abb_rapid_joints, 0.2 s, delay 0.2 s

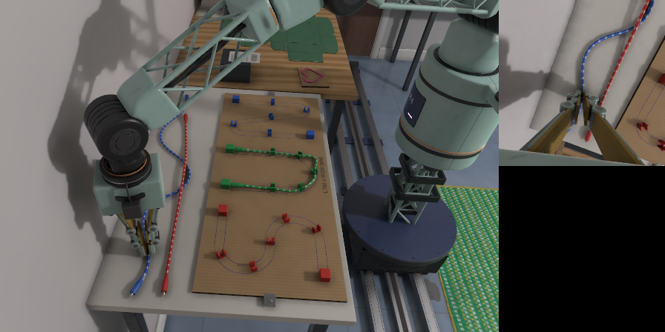R joints -35 72 46 0 62 110, 902 615 17, 0 0 -100, -96 -26 0, 6. Torso joints 162. Camera 677 1102 757, 0 -72 -70, -100 -4 4
MoveAbsJ [-35.1,72.2,46.1,0.2,61.8,109.8], vmax, fine, tool0;
g_MoveTo 6.0;
Set_torso [161.7];

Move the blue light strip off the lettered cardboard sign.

MoveAbsJ [-35.1,72.3,46.1,0.2,61.8,109.8], vmax, fine, tool0;
g_MoveTo 20.3;
